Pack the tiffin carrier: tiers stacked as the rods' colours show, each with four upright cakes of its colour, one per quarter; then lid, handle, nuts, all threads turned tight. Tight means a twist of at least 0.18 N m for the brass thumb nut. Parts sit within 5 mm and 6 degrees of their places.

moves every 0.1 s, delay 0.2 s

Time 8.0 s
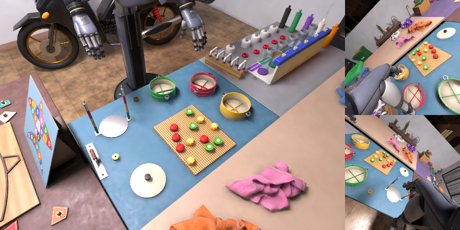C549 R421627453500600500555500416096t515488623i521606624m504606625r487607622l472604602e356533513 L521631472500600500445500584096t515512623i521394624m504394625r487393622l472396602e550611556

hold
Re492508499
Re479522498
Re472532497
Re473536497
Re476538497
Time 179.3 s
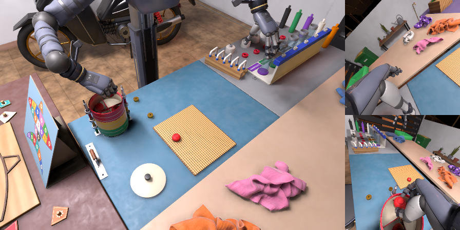C549 R436653415508594532597499478017t515524624i516568625m507544566r490541559l478541553e370609469 L586619439500600500445500583096t515512623i521394624m504394625r487393622l472396602e598600531

R498534502
R500529501501500501500
R500520500
R500511500500500500500
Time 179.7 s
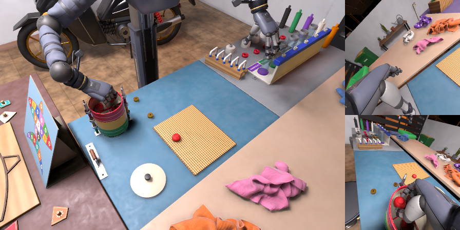C549 R434665418507594533598500480017t515524624i516568625m507544566r490541559l478541553e371614473 L586619439500600500445500583096t515512623i521394624m504394625r487393622l472396602e598600531

R500505500
R500501500
hold
hold
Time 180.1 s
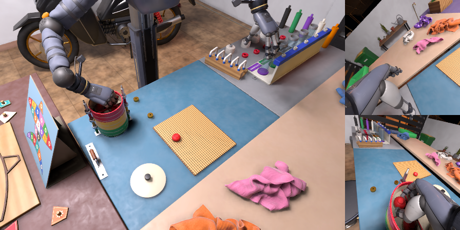C549 R434670418507594534598500480017t516524624i516568625m507544566r490541559l478541553e372617473 L586619439500600500445500583096t515512623i521394624m504394625r487393622l472396602e598600531

R500500500t500502500i500498500
Rt500499500i500501500
R500499500t500498500i500502500
R500497500t500497500i500503500
R500489500t500496500i500504500
R500480500t500492500i500508500m500500502r500500502l500500501
R501470500i500508500m500500505r500498503l500499504
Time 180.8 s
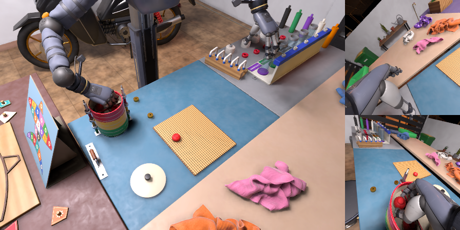C549 R434669418507594534598500480020t515522624i515571625m507544566r490541559l478541553e372616473 L586619439500600500445500583096t515512623i521394624m504394625r487393622l472396602e598600531

R502464499499501500500m500500506r500498503
R507465494497502500500m500500505r500499503l501498503
R515472488495504501500l501499503
R525482480492508502500m500500502r500500502l500500502e502489486
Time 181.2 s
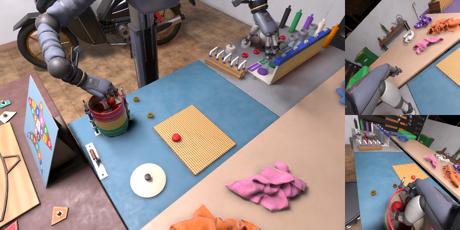C549 R434657417507594533598500479032t515514624i515579625m507544571r490540562l478540557e370612473 L586619439500600500445500583096t515512623i521394624m504394625r487393622l472396602e598600531

R534490474489510503500r500500502l500500501
R540498472487511504500
R543505474486512504500r500501501
R544511476485512504500
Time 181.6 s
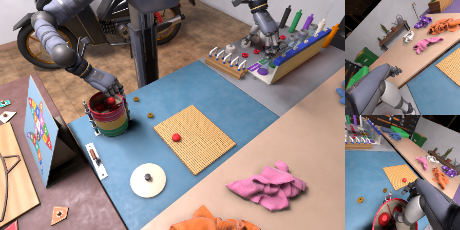C549 R444649409507598521595500470033t515514624i515580625m507544574r490540565l478539559e371608467 L586619439500600500445500583096t515512623i521394624m504394625r487393622l472396602e598599531

R545514478485512505500e528526484
R547517481486512506500
R549521484486512506500
R550524486486512507500
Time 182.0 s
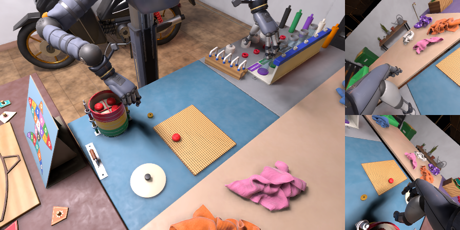C549 R462653398501600500589499454033t515514624i515580625m507544574r490540566l478539559e379612459 L586619439500600500445500583096t515512623i521394624m504394625r487393622l472396602e598599531

R550526489487512507500
R549529491488511507500
R547532494489511508500
R544535496490510508500
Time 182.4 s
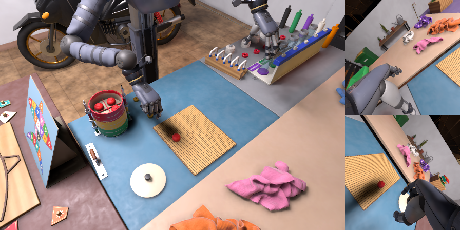C549 R482662391490598482579497439033t515514624i515580625m507544574r490540566l478539559e400628454 L586619439500600500445500583096t515512623i521394624m504394625r487393622l472396602e598599531

R541538498491508507500
R532539500493506506500
R522536502495504504500
R511529502497502502500
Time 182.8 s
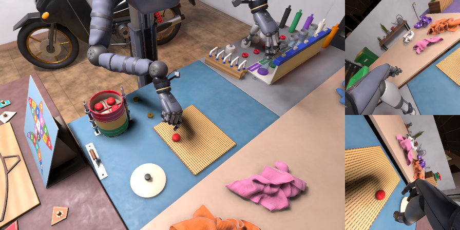C549 R500677389477593471570495429033t515514624i515580625m507544574r490540566l478539559e423639456 L586619439500600500444500583096t515512623i521394624m504394625r487393622l472396602e598599531

R504520501
R500512501
hold
R500502500
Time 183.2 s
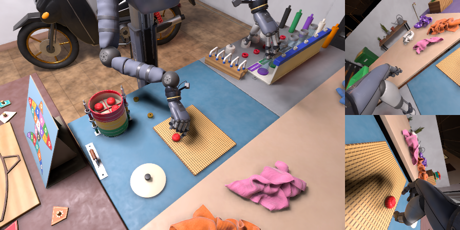C549 R506689389472590468568495426033t515514624i515580625m507544574r490540566l479539559e432642459 L586619439500600500445500583096t515512623i521394624m504394625r487393622l472396602e598599531

hold
hold
hold
R500504501t500505500i500495500
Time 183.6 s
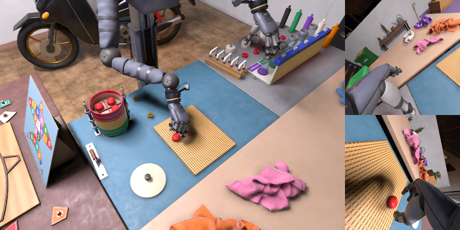C549 R506690389472590468568495427033t515514624i515580625m507544574r490540566l479539559e432643460 L586619439500600500445500583096t515512623i521394624m504394625r487393622l472396602e598600531

R500509501
R500512501i500495500
R500512500t500503500i500495500
R500511500t500503500i500495500
R500508500t500503500i500495500
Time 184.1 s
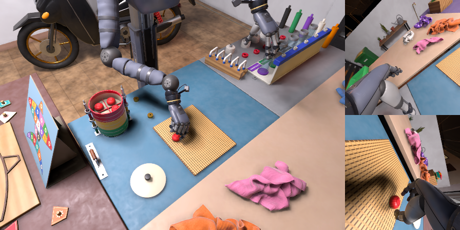C549 R506693389472590468568495427026t516518624i515575625m507544574r490540566l478539559e433643460 L586619439500600500445500583096t515512623i521394624m504394625r487393622l472396602e598600531

Rt499503500i499495500
Rt500499500i499500500
Rt500503500i500496499m500500499r500500499
Rt501505500i501495499m500500497r500500497l501500497
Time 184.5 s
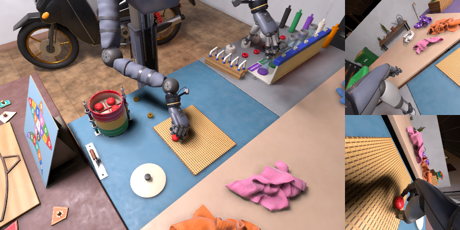C549 R506697389472590468568494427021t515520624i515570626m507544574r490540566l479539559e433644461 L586619439500600500445500583096t515512623i521394624m504394625r487393622l472396602e598599531

Rt500506500i501494499
Rt500506499m500500497r500500497
Rt500506499i501494499m500500497r500500497l500500498
Rm500500497
R500501500m500500497r500501498l500501498
